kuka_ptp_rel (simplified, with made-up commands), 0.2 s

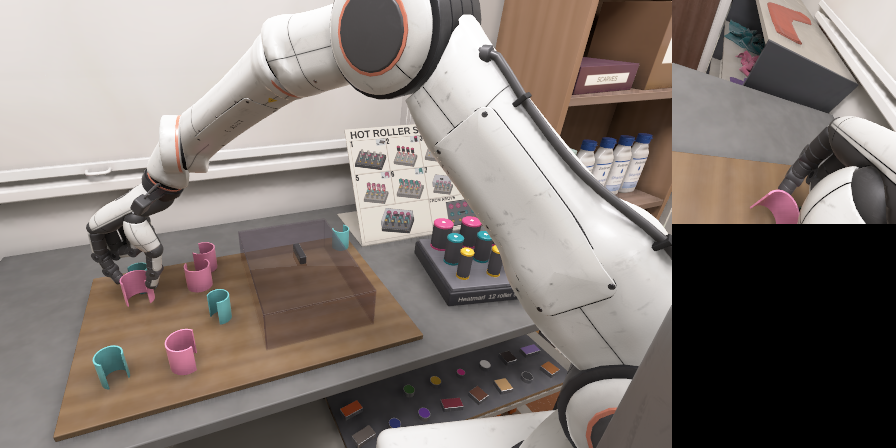R joints -43 39 81 26 36 -64, 538 566 91, -1 0 -100, 31 95 0, 26, tips 21 34 177, 22 101 178, 9 62 92, -14 58 81, -31 59 74. Torso joints 531. Base. Camera -115 283 540, 87 -12 -47, -13 -99 2

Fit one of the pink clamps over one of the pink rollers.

PTP_REL {A1 0.63, A2 -3.66, A3 -0.79, A4 -4.54, A5 4.73, A6 2.26}
GRIP(11.5)
SET_middle({middle_x 0.0, middle_y 0.5, middle_z -1.6})
SET_ring({ring_x -0.4, ring_y 1.0, ring_z -0.9})
SET_little({little_x -0.3, little_y 0.8, little_z -1.1})
